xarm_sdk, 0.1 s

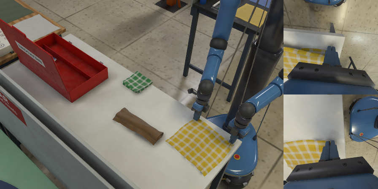R 445 -71 20, 10 0 -99, -99 -1 -10, 5. L 441 157 20, 10 0 -100, 7 100 0, 2. Base. Camera 1457 400 1305, -52 -46 -72, -68 74 3
right.set_servo_cartesian([445.2, -71.0, 19.5, -174.2, -0.1, -89.3])
right.set_gripper_position(46)
left.set_servo_cartesian([440.7, 157.2, 20.2, 179.8, 5.6, 175.8])
left.set_gripper_position(14)
base.move(0.0, 0.0, 0.0)

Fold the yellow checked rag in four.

right.set_servo_cartesian([445.1, -71.3, 19.6, -174.3, -0.2, -89.2])
right.set_gripper_position(267)
left.set_servo_cartesian([440.5, 157.6, 20.2, 179.7, 5.6, 176.0])
left.set_gripper_position(267)
base.move(-0.2, 0.0, 0.0)
